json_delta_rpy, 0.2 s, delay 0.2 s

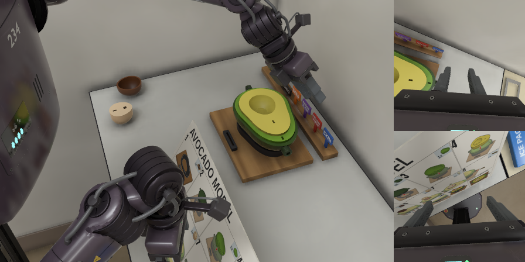R 317 -18 237, 9 0 -100, 0 -100 0, 110. L 566 395 245, 59 -5 -81, 51 -75 42, 35. Base. Camera 425 -423 955, -11 69 -71, 99 10 -5

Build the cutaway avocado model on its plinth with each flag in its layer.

{"left": {"position": {"x": -17.9, "y": 31.4, "z": -16.5}, "rotation": {"roll": -1.4, "pitch": 1.0, "yaw": 6.2}}}
